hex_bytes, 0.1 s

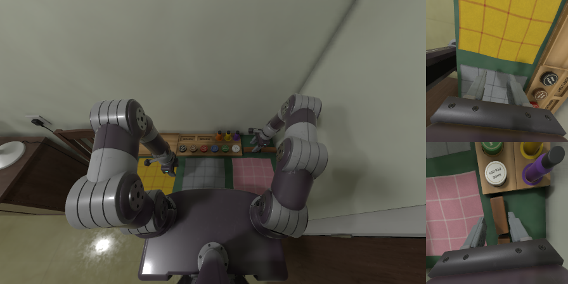R 254 775 457, -26 97 0, -5 -1 100, 48. L -211 734 287, 1 100 0, 0 0 100, 45. Base. Head 0 58. Camera 849, 0 85 53, 100 0 0

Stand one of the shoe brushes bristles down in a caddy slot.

7FC81680C8008008007C07FE81380780E8007FF841800800800800800
